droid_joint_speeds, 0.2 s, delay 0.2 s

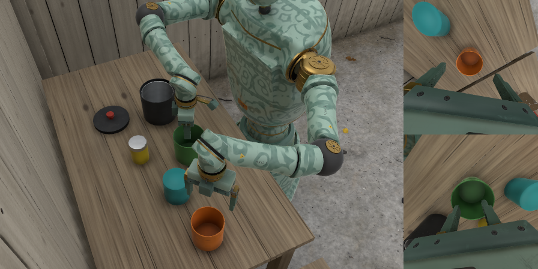R joints 115 0 -99 90 132 -96 152, 445 72 129, 0 1 -100, 57 82 1, 49. L joints 103 55 -74 86 140 -135 116, 551 362 197, 0 0 -100, -56 83 0, 110. Torso joints 237. Base. Camera 866 805 1090, -35 -54 -76, -84 55 0

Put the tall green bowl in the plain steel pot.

[-0.04, -0.04, -0.02, -0.06, -0.04, 0.02, -0.02, 0.55, 0.00, 0.00, 0.00, 0.00, 0.00, 0.00, 0.00, 0.00, 0.000, 0.000, 0.000, 0.00]
